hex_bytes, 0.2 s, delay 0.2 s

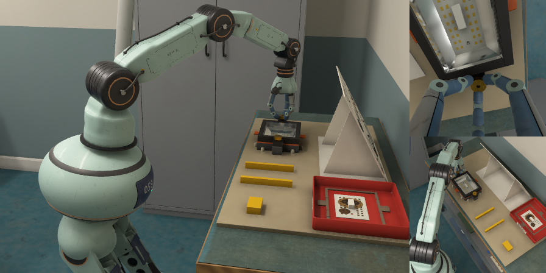R 292 539 1755, 0 100 0, -52 0 85, 21, tips 0 -17 145, 17 9 146, -16 10 145. Base. Camera 617, 0 33 94, 100 -1 0

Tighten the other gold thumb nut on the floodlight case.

7FC8048047F380AD3DF4E800800800800800800800800800800800800
